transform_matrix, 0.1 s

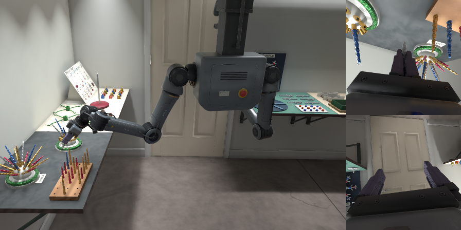R 521 -183 912, 77 10 -63, -16 99 -3, 94. L 29 823 897, 11 64 -76, -99 6 -9, 9. Base. Camera -1327 516 1594, 91 -17 -39, -17 -99 3
right matrix: -0.615 -0.155 0.773 0.521 -0.124 0.987 0.100 -0.183 -0.779 -0.034 -0.626 0.912; gripper: 0.094
left matrix: 0.015 -0.994 0.110 0.029 -0.764 0.060 0.643 0.823 -0.645 -0.093 -0.758 0.897; gripper: 0.009
base: 0.000 0.000 0.000

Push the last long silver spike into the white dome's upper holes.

right matrix: -0.615 -0.156 0.773 0.521 -0.123 0.987 0.101 -0.183 -0.779 -0.033 -0.626 0.912
left matrix: 0.007 -0.986 0.168 0.081 -0.747 0.106 0.656 0.812 -0.665 -0.130 -0.736 0.901; gripper: 0.000
